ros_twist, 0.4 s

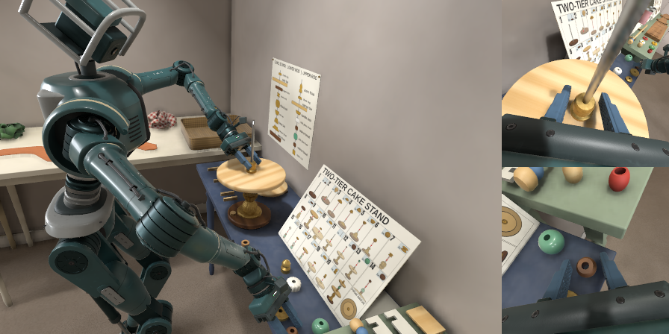R 484 -478 22, 48 -51 -71, -73 -68 0, 45. L 504 29 238, 50 -68 -54, -80 -60 2, 45. Base. Camera 230 -950 735, 24 86 -45, 97 -24 4

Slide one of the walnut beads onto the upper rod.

right_twist: {linear: {x: -0.002, y: 0.000, z: -0.008}, angular: {x: 0.00, y: 0.00, z: 0.00}}
right_gripper: {position: 0.018}
left_twist: {linear: {x: 0.000, y: 0.000, z: 0.000}, angular: {x: 0.00, y: 0.00, z: 0.00}}
left_gripper: {position: 0.045}
cmd_vel: {linear: {x: 0.000, y: 0.000}, angular: {z: 0.000}}
